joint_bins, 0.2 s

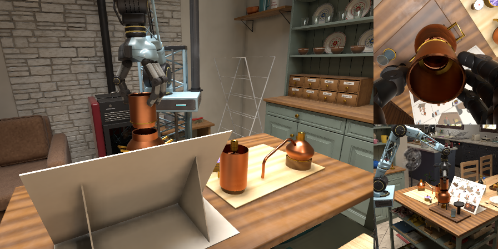R joints 5 18 17 105 -5 58 -70, 657 98 318, 1 1 -100, 11 99 1, 78, tips 0 -51 176, 30 41 178, 0 50 178, -30 40 178. Torso joints 579. Camera 1348 331 436, -95 -13 -28, -12 99 -3

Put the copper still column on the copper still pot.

128 129 128 129 127 126 128 105 128 128 128 128 128 128 128 128 128 128 128 128 128
